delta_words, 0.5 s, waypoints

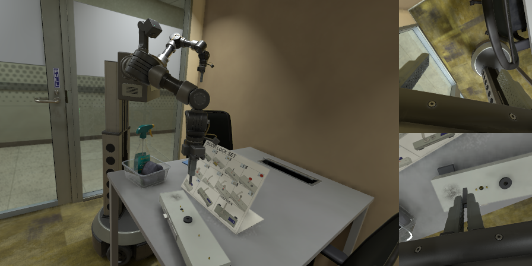R 6 365 749, 0 100 0, 40 0 -91, 7. L 19 30 1855, 0 100 0, -3 0 -100, 110. Base. Camera 1313, 3 26 97, 99 -10 0

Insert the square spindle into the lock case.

R left 22 down 60 near 50 tipaway 0 close 7 L right 0 B500500500
